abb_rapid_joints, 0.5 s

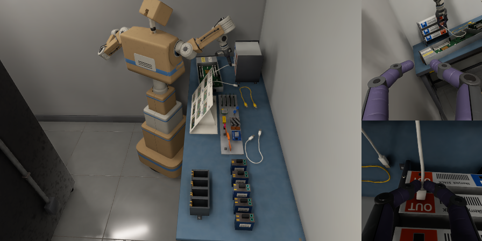R joints -42 137 31 120 -67 1 123, 367 -440 138, 16 -32 -94, 87 49 -2, 1, tips 0 -8 146, 0 9 147. L joints -30 44 51 133 -61 43 126, 262 268 246, 39 -92 -7, -87 -35 -34, 24, tips 0 21 146, 0 -20 146. Torso joints 543. Base. Camera -1289 -1148 1248, 58 43 -69, 56 -83 -6
T_ROB_R: MoveAbsJ [-42.0,137.2,30.7,119.9,-66.9,1.1,123.2], vmax, fine, tool0;
T_ROB_R: g_MoveTo 0.6;
T_ROB_R: Set_thumb [0.0,-8.0,146.1];
T_ROB_R: Set_index [0.0,9.2,146.8];
T_ROB_L: MoveAbsJ [-30.0,43.7,50.9,133.2,-61.4,42.6,126.3], vmax, fine, tool0;
T_ROB_L: g_MoveTo 24.5;
T_ROB_L: Set_thumb [0.0,20.8,145.5];
T_ROB_L: Set_index [0.0,-20.3,146.4];
Set_torso [543.3];
Set_base [0.0,0.0,0.0];

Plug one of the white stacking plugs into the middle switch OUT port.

T_ROB_R: MoveAbsJ [-42.2,136.7,30.1,118.5,-66.7,0.6,121.7], vmax, fine, tool0;
T_ROB_R: g_MoveTo 0.5;
T_ROB_R: Set_thumb [0.0,16.8,131.2];
T_ROB_R: Set_index [0.0,-25.7,123.9];
T_ROB_L: MoveAbsJ [-29.9,43.7,50.8,133.3,-61.4,42.4,126.5], vmax, fine, tool0;
T_ROB_L: g_MoveTo 24.8;
T_ROB_L: Set_thumb [0.0,20.9,145.3];
T_ROB_L: Set_index [0.0,-20.6,146.2];
Set_base [0.1,-0.2,0.0];
